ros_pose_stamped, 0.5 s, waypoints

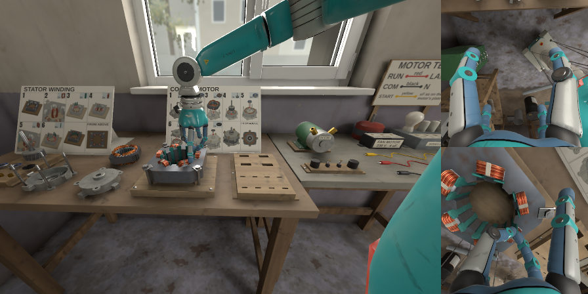R 514 -279 79, 0 0 -100, -68 -73 0, 0, tips 0 -5 122, 84 0 118, 0 5 122, -75 0 122. L 464 168 419, 0 0 -100, 0 -100 0, 126, tips 0 73 123, 73 0 123, 0 -73 123, -73 0 123. Head -41 26. Camera 146 -61 288, 67 -59 -44, -66 -75 0
right_pose: {position: {x: 0.5142, y: -0.2790, z: 0.0785}, orientation: {x: 0.930, y: -0.367, z: 0.001, w: 0.002}}
right_gripper: {position: 0.0000}
right_thumb: {thumb_x: 0.0000, thumb_y: -0.0048, thumb_z: 0.1219}
right_index: {index_x: 0.0844, index_y: 0.0000, index_z: 0.1179}
right_middle: {middle_x: 0.0000, middle_y: 0.0049, middle_z: 0.1224}
right_ring: {ring_x: -0.0750, ring_y: 0.0000, ring_z: 0.1216}
left_pose: {position: {x: 0.4641, y: 0.1681, z: 0.4192}, orientation: {x: 1.000, y: 0.000, z: -0.001, w: 0.000}}
left_gripper: {position: 0.1261}
left_thumb: {thumb_x: 0.0000, thumb_y: 0.0727, thumb_z: 0.1231}
left_index: {index_x: 0.0728, index_y: 0.0000, index_z: 0.1231}
left_middle: {middle_x: 0.0000, middle_y: -0.0728, middle_z: 0.1231}
left_ring: {ring_x: -0.0728, ring_y: 0.0000, ring_z: 0.1231}
head: {pan: -0.721, tilt: 0.458}

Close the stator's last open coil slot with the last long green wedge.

right_pose: {position: {x: 0.5130, y: -0.2789, z: 0.1026}, orientation: {x: 0.930, y: -0.367, z: 0.000, w: 0.002}}
right_gripper: {position: 0.0066}
right_thumb: {thumb_x: 0.0000, thumb_y: -0.0102, thumb_z: 0.1216}
right_index: {index_x: 0.0849, index_y: 0.0000, index_z: 0.1177}
right_middle: {middle_x: 0.0000, middle_y: 0.0111, middle_z: 0.1222}
right_ring: {ring_x: -0.0751, ring_y: 0.0000, ring_z: 0.1215}
left_pose: {position: {x: 0.4640, y: 0.1681, z: 0.4192}, orientation: {x: 1.000, y: 0.001, z: -0.001, w: 0.000}}
